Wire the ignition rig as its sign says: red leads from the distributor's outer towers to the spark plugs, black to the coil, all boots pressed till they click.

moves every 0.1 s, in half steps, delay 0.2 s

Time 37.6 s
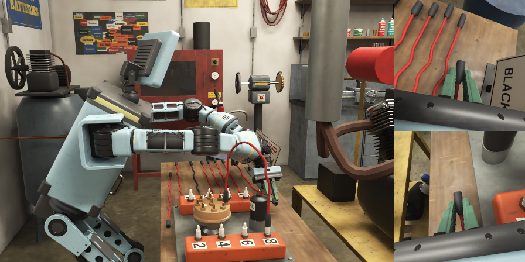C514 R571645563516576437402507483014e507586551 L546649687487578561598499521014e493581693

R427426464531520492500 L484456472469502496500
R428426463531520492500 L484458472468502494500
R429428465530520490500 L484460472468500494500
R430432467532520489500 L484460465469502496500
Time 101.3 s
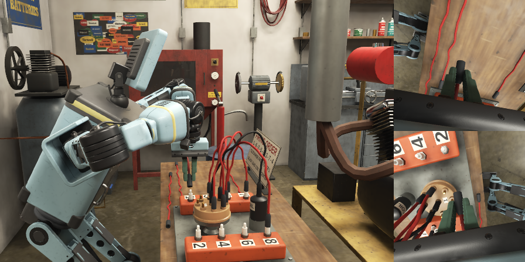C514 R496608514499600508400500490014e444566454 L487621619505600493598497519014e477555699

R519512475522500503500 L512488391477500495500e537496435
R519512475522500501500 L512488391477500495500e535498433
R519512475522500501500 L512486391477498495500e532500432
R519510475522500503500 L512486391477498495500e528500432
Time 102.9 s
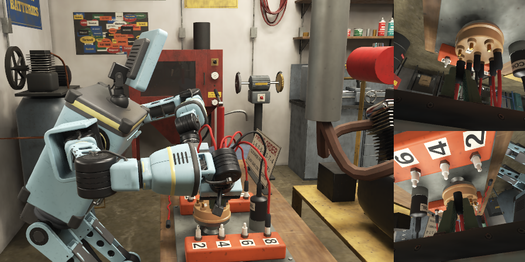C514 R515620493494576565400500490014e441580450 L501616528517576438597500526014e494563641

R511506494506500500500 L512502466493500498500
L505500484
L503500495
R500500500
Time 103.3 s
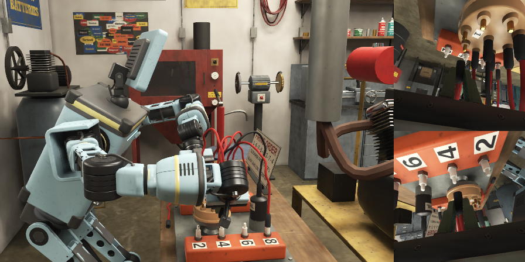C514 R519622491493571570400501490014e445582451 L504617517518571432596500526014e494568631

hold
R500500500501500502500
hold
L501500502
hold
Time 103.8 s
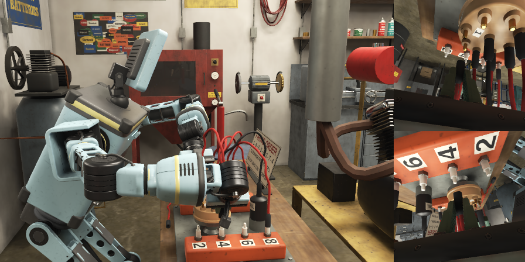C514 R519622491493571570400500490014e445582452 L504617517519571432596500526014e494568631

hold
hold
R501510502 L501512502
R503520503 L503524503
R503524503 L503528501
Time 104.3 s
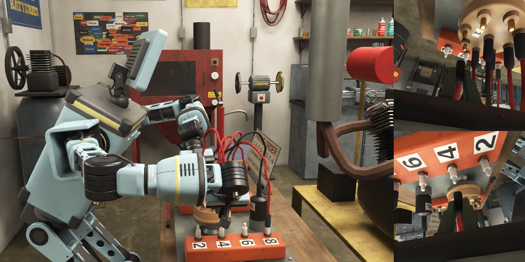C514 R519623491493571570400500490014e445582452 L504618517519571432596500526014e494568631

R503522501 L502526499
R500520500e498498501 L500522500
R500518500 L500518500
R501518502 L500520500
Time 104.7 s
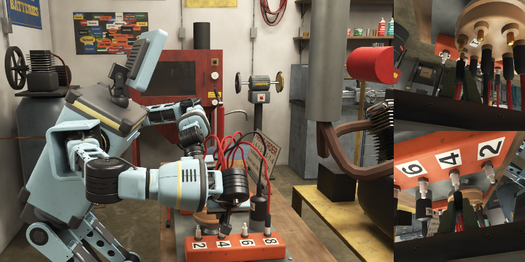C514 R519628491493571570400500490014e446583452 L505623518519571432596500526014e494571631

R498522501 L500522500
R500518500 L500516500
R500516500
hold
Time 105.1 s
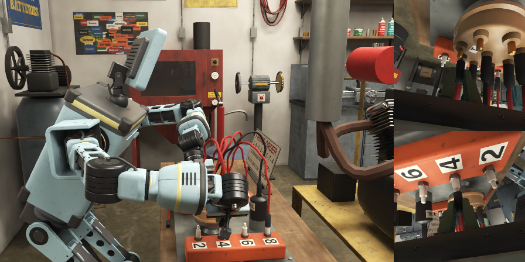C514 R519630491493570571400501490014e446584452 L504626518519570431596500526014e495573631

hold
R500526500 L500526500e499504498
R501540502 L500540500e500512494
R501550502 L500546500
R501556502 L500548500
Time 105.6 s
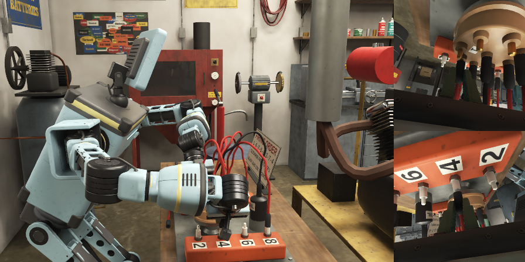C514 R519631491494570571400501490014e446585452 L504627518519569430596500526014e495574631

R501554502 L500550500
R500546500 L500546500
R500528500 L500528500
R500508500 L500510500
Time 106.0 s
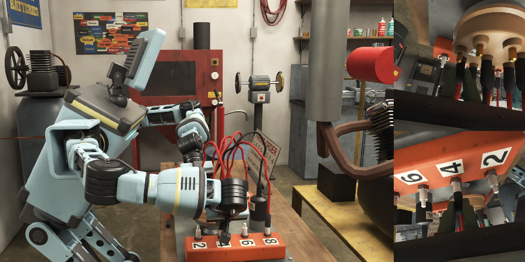C514 R519632491494569572400502490014e447586452 L504627518520567429596499527014e495575632

R501504502 L501506502
L501504502
hold
hold
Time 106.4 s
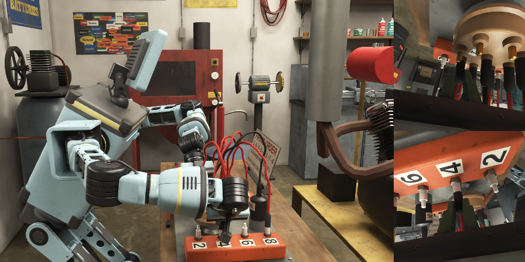C514 R519632491493570571401500490014e446586452 L504627517519570431597500526014e495574631

R500500500500500500500
hold
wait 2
R500500500500500500511 L499506503502498499511
hold
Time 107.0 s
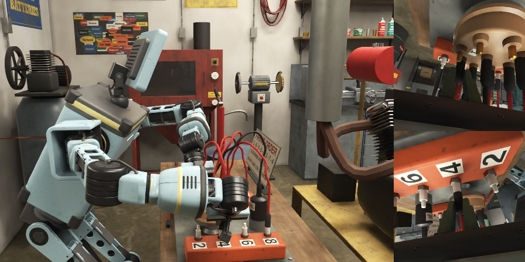C514 R519632491493570571401500490014e446585452 L504627517519570431596500526014e495574631

L501504502503500501500
hold
R501500497 L499498503
R502496493 L496494508
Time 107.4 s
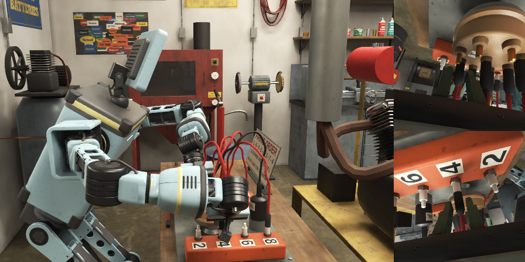C514 R519632491493570571401500490025e446585452 L505628518519571432596500527025e495574631

R500488487 L495484516
R497476480498500501500 L492474526
R489468472496500499500 L486470539502500499500
R470464472489502499500 L477468552509502501500
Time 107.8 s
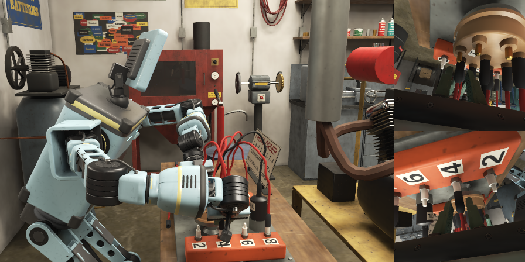C514 R519630489493570571400500490025e446585452 L504625520519571432596500527025e495571635

R447464480481502500500 L469470563518504502500e494452540
R425464489474502498500 L462478574526506502500e489444537
R406468496470502498500 L456484582533506504500
R396470499466502499500 L453486587535506505500
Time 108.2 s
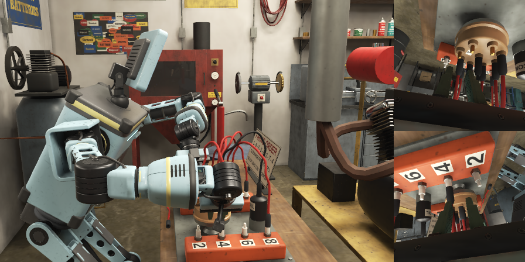C514 R511622485494577563400499491025e434582447 L499619532518577438597498525025e494562643

R392470500465502501500 L452488588535506505500
R393470502465502501500 L452490588537506504500
R397472501466502499500 L455490585535506505500e483460518
R407476500468500500500 L460490577533506504500e483462518
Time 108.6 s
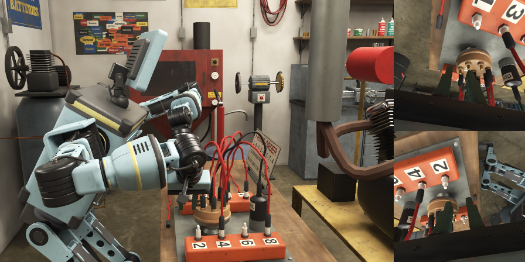C514 R488615485496591542400498494025e416583443 L489616551513590459598495520025e492553650

R424480500475500502500 L468492561527504504500e487474511
R449486500484500501500 L479496543520502504500e492484507
R471492501490500501500 L487498525511502502500
R485498501 L493500511
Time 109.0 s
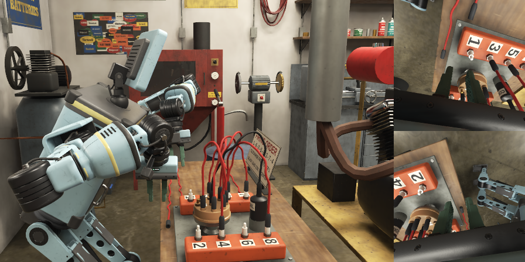C514 R470610485497598522400498496025e406584443 L481613566510597478599493516025e489547654

L497500503503500501500
L500500500
hold
B500501501
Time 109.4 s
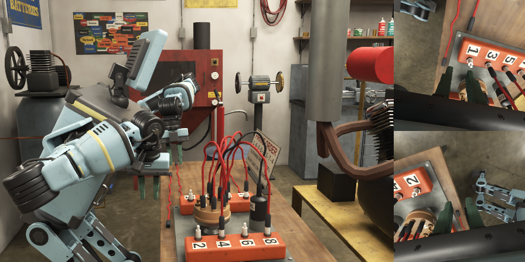C514 R467610485497598519400498496025e405585443 L480613569509598482599493515025e488546654

B499505503
B499511506
B498518510
B497524514
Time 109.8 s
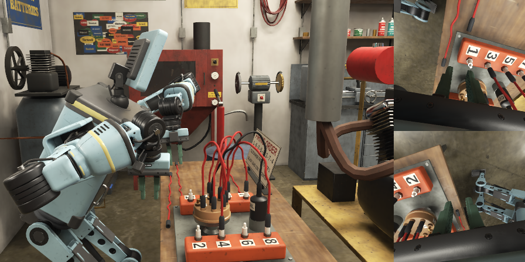C514 R468610487496598519400497495025e406585445 L480613570509598483599493515025e488546657

B496528517
B496531519
B496533520
B496534520
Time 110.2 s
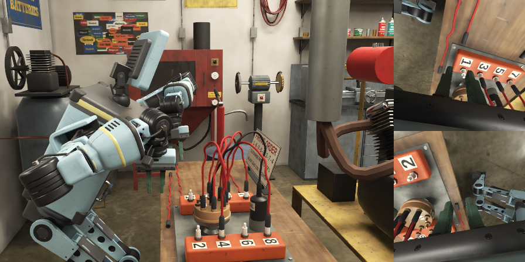C514 R471610501496598519400497491025e413585458 L480613585510598483598493520025e483546673

B496534519
B496532519
B496528517
B497523514
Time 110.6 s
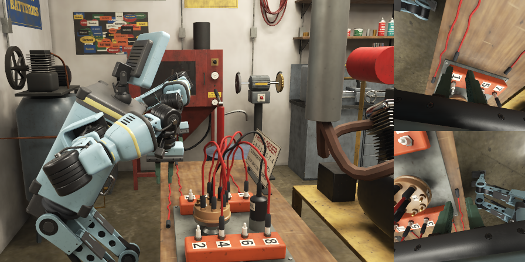C514 R475610521494598518401497485025e419585474 L479613605511598483596494526025e477546693

B498518511
B499512507
B499505503
hold
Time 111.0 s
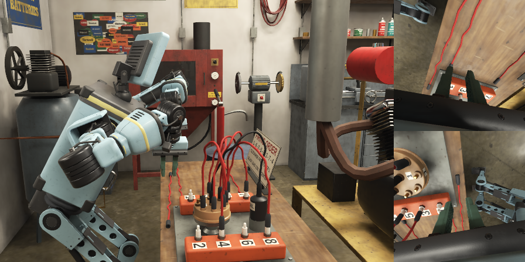C514 R477609534494598518402497481025e423585483 L477613619512598484595494530025e473546704

hold
hold
hold
hold
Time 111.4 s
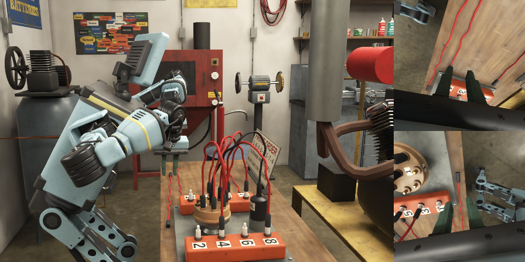C514 R477610534494598518402497481025e423585483 L477613619512598484595493530025e473546704

hold
hold
R503502509 L506504511
R509506520497500499500 L515510525503500501500
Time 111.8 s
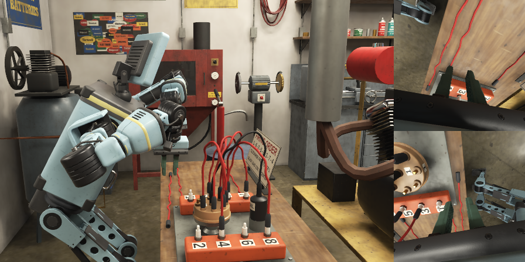C514 R477610535494598518402497481025e423585483 L477613619512598484595493530025e473546704

R517510537496500499500 L525518544504500501500
R522512552494500500500 L535524560505502503500
R529516566493500498500 L543528576507502502500e494524559
R533518573491500499500 L548532587509502501500e489522563
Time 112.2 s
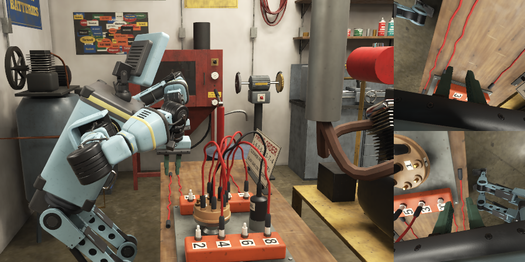C514 R481611542494599515402497481025e430582485 L482617628511598486596494529025e473550712

R534520575491500499500 L550534591509502501500e487524561
R534520575493502498500 L551534590509500501500e486526558
R532520576493502498500 L550534591509500503500e484526554
R534518575491500499500 L549534589509502503500e484524547
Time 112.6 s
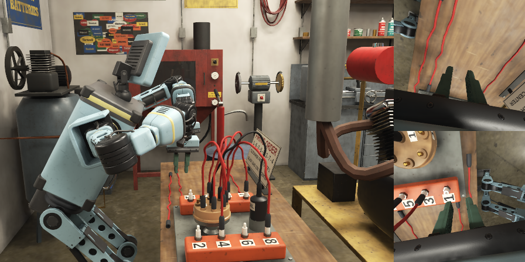C514 R488616559495599509402497481025e449577491 L493624647509599492596493528025e470555725

R538520576491500497500 L551534588509502503500
R541522573488500496500 L550534587511502502500
R547528564484502495500e578486575 L550532585518502502500
R557532557479502494500e575486585 L547530577523504505500
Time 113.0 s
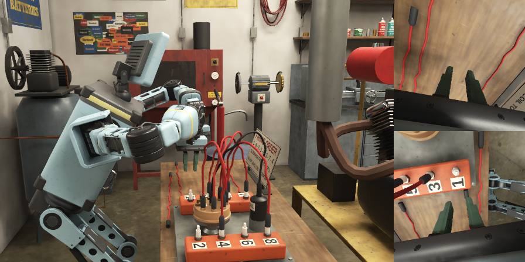C514 R495620573496600502402497482025e463574500 L503630664507600498596494526025e468560733

R569536548473502494500e571488592 L547528571530506507500
R576542544466502494500 L546526567535506509500
R579544541464502493500 L543526566535506509500
R580544538463502491500 L543526564537506509500e526508458
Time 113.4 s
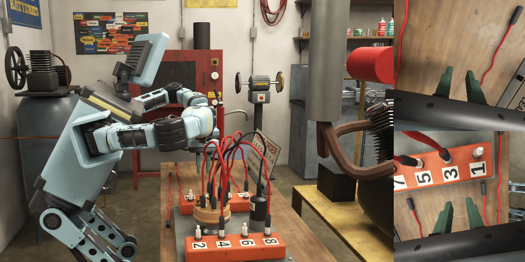C514 R511628586499598480401496484025e484572525 L515637682502598520598494520025e470564732

R580544538463502491500 L544526563537506509500e525506454
R580546538465502491500e533506628 L544526563537506509500
R580546538465502491500 L542528562535506509500
R580540538466502493500e511524638 L542524562534506507500
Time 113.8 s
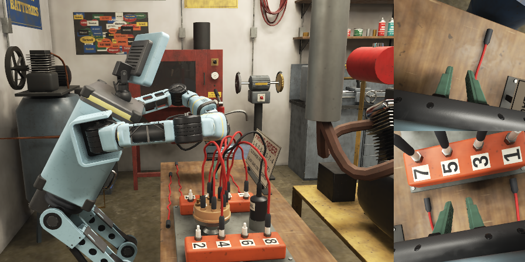C514 R528638595503589454401497487025e494574552 L525643697496589546599497515025e475567722

R570538533468502494500 L538522557532506506500
R560532528472500492500 L532520546527504506500
R545526521479500494500 L524516534521504506500
R532516513486500496500 L516508522514504504500
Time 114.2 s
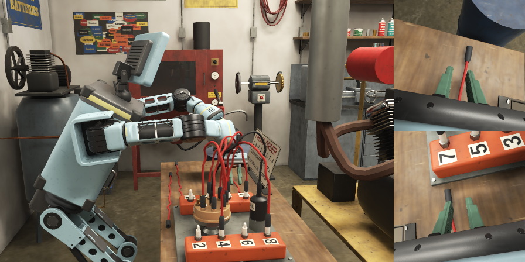C514 R544646602506575434401499489025e495582580 L533648709494576565599499510025e480573714

R516508505 L508504512509502501500
hold
R502500499 L500500500
hold
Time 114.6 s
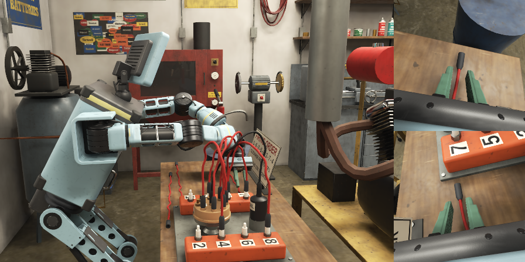C514 R548648604507571430401500490025e493587589 L535649712493570571600501509025e481576711

hold
R501508489 L499508511
R502518476 L499518523
R505530465 L498530537499498498500e495526529
R506536456500502500500 L498534543e493530534
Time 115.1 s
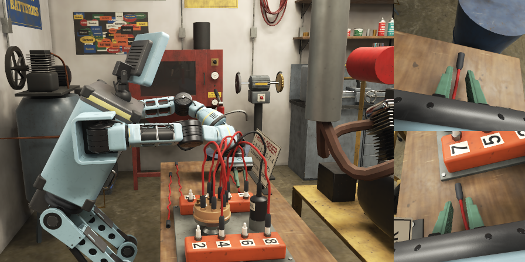C514 R548650602508571430401500489025e494588587 L535650714494571571600500509025e481577712

R505534465 L497534535e494526525
R503524478 L501524521e496522514
R501518489 L499518511e497520509
R501512496 L500512506e498516507
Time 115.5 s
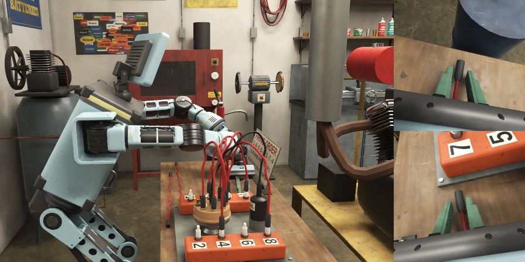C514 R549656595507571430400500490025e495590582 L535656721494571570600499510025e480582717

hold
R499508498
hold
L499508503498500501500
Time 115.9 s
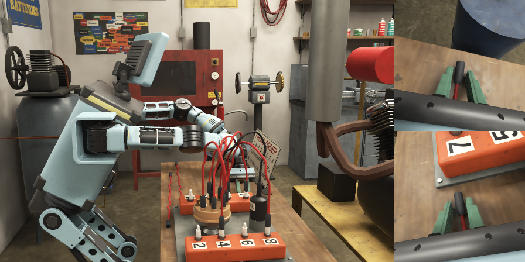C514 R549658594508571430400501490025e495591581 L535658722494571570600499509025e479585718

R499508498499500503475 L499508503498500501475
hold
hold
hold
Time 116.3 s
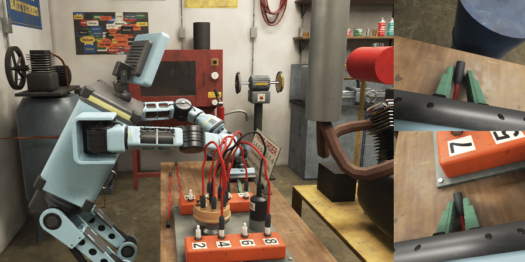C514 R550658594508570429401501490015e495592582 L535658722493571570600500510015e479585719

hold
R498500501 L503500501
R496490501501500502500 L504492499
R490472501504500501500 L499474492497498497500
R478454497509500501500 L492458482492496494500
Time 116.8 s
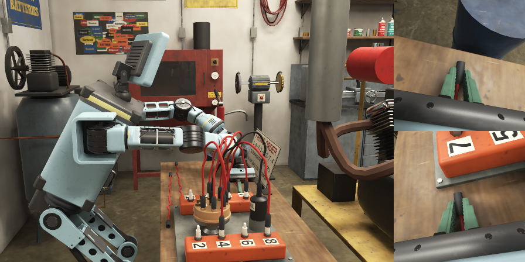C514 R549658594507570429401500490014e495592582 L535658722493571570600500510014e479585719

R458446489516500503500e507436426 L484456472485496492500
R442446479523500505500e503432402 L480460465480494490500
R430446473527498506500e493436384 L474464460475490487500
R417444467530498507500e483446373 L468466456472488486500
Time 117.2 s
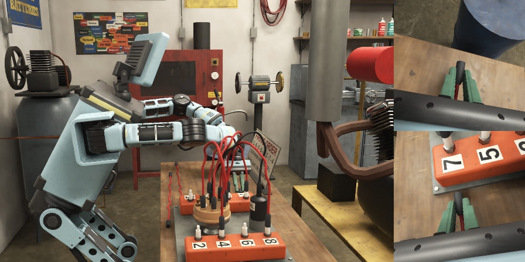C514 R541647592507578438401500489014e496579566 L532649716496578562599495513014e476577724

R413442466532498508500 L466464455470488485500
R412444464535498509500 L464468455468488487500
R413444466532498508500e453472385 L466466456468488487500
R413444466532498508500e445476394 L468466456470488485500
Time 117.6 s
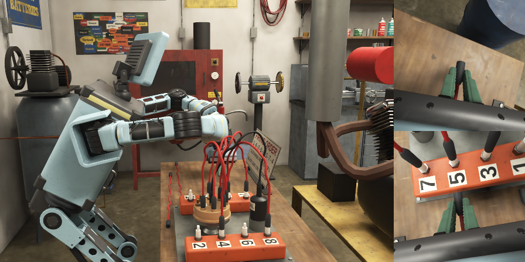C514 R523634585505591459401499486014e490569538 L524642707500590543596489524014e470571734

R413444466533498510500e438486396 L466466456470488485500
R412442464533498510500e429496395 L466464455470488485500
R415446467532498508500e426504405 L468466456470490487500
R422450469530498509500e423504414 L470470460473490488500
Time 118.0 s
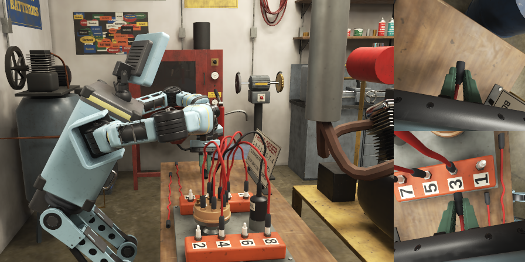C514 R504622578501598482401498484014e476565516 L517634697508597522592485535014e463569744

R439460474523498507500 L475478468478492491500
R457472485516498505500 L485484480485494492500
R478484492509500503500 L492490490491496497500
R492494496
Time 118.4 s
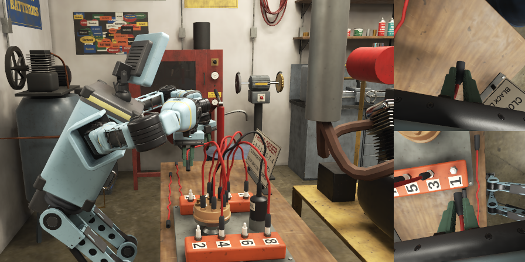C514 R490613572497600500402497482014e462567502 L511629690515599506589484543014e458569749

hold
hold
hold
B499498500
B498494500
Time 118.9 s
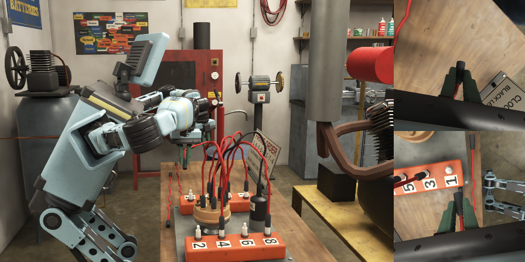C514 R489612572497600501402497482014e461567501 L511628689515599504588485544014e458569750

L499500498 B496488500
B493482500
B491477500
B490473500
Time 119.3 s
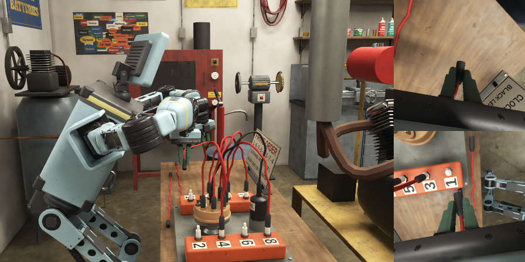C514 R488612569496600501402497482014e460567496 L510629686515599504589485544014e456569745

B488469500
B487466500
B487465500
B487465500
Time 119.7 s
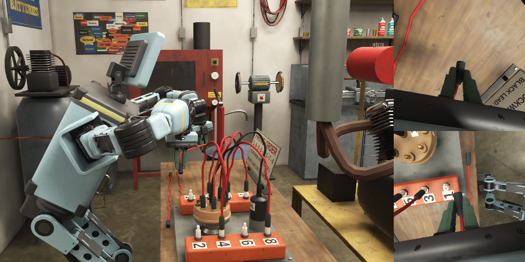C514 R485612556496600501402497482014e456567482 L507629673515599504589485544014e453569731

B487465500
B487466500
B488469500
B489472500
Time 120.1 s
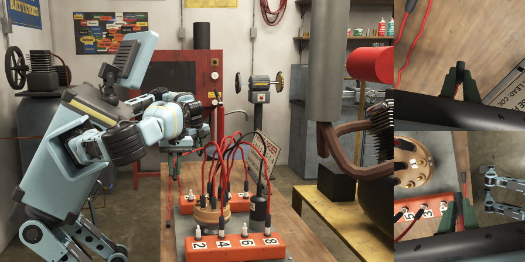C514 R480612540497600501402497482014e452567467 L502629657515599504589485544014e449569715

B491477500
B493482500
B495487500
B497493500
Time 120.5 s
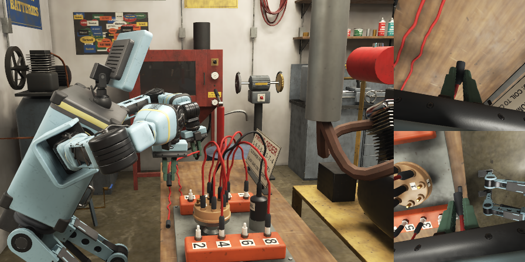C514 R477613528497600502402497482014e449567456 L499628645515599504589485544014e446569705

hold
hold
hold
hold
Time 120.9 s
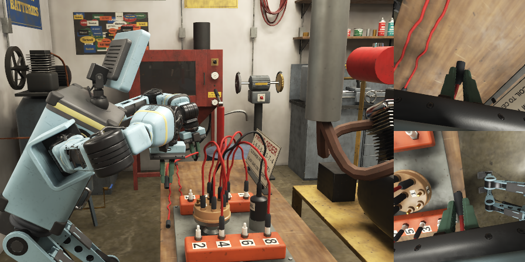C514 R476612525497600502402497482014e448567454 L498628642515599504589485544014e445569703

hold
R503500495503500501500 L500498487497498499500
R505502490507500502500 L501496472495498497500
R508506480513498502500 L502494449490496495500
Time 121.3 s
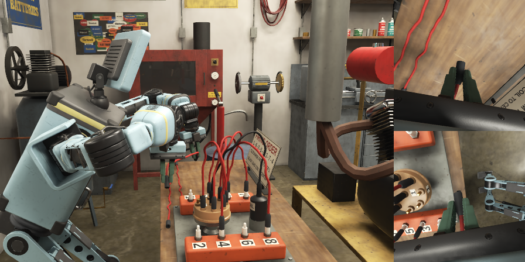C514 R476612525496600502402497482014e448567454 L498628642515599504588485544014e445569703

R512508473518498502500 L503490427485494492500
R516508465520498504500 L503488408480494490500e527496468
R519510462523498505500 L503488398477492489500e528494465
R521510461525498504500 L502488392475492489500e531498460
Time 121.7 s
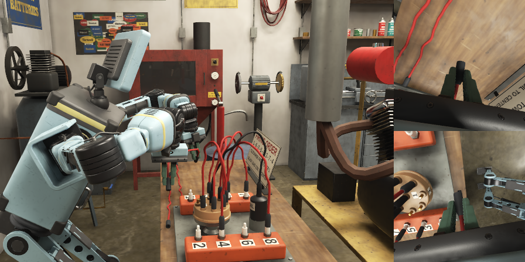C514 R478614520494599512402497481014e441573448 L499627629519598496586485549014e450568697

R520510459527498504500 L503488389475492489500
R520510459525498504500 L504486393475492489500
R520510459525498506500 L503484391475490487500
R521510461525496506500 L504486393477490487500e532504445
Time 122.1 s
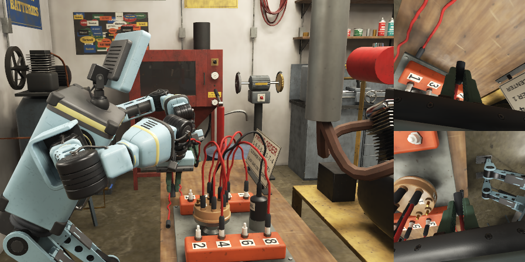C514 R483616511491595530402498479014e432579442 L499624606528594480582488556014e457569688

R521508461525496504500 L503488391477492489500e531500441
R520510459525498504500 L505486391475492489500e530504437
R520510459525498504500 L506486392475492489500e527508436
R523510463525498504500 L509490394477492489500
